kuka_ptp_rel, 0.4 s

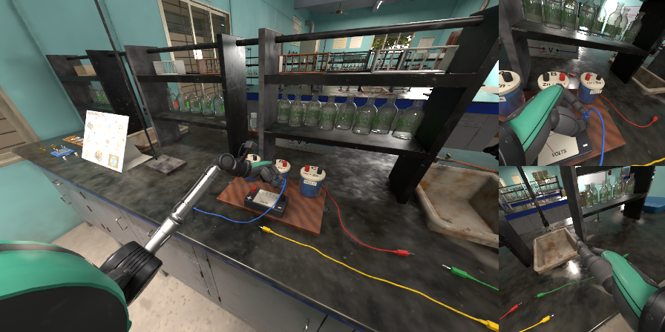R joints 7 33 62 118 60 -99 36, 366 -526 232, 50 51 -70, 71 -70 0, 0, tips 64 96 80, 23 80 105, 4 84 111, -14 78 105, -31 69 91. L joints 30 29 -11 98 65 -65 31, 572 138 119, -1 -76 -65, -100 2 -1, 2, tips 15 -35 124, 16 -57 126, 7 -45 64, -10 -43 58, -21 -42 52. Torso joints 288. Base. Head 25 28. Camera 119 38 485, 76 37 -53, 42 -91 -3

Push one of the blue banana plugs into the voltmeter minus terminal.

R: PTP_REL {A1 -0.01, A2 -0.01, A3 0.06, A4 0.02, A5 0.03, A6 -0.03, A7 -0.02}
L: PTP_REL {A1 -0.61, A2 0.08, A3 0.11, A4 0.33, A5 0.01, A6 0.27, A7 -0.13}
L: GRIP(0.0)
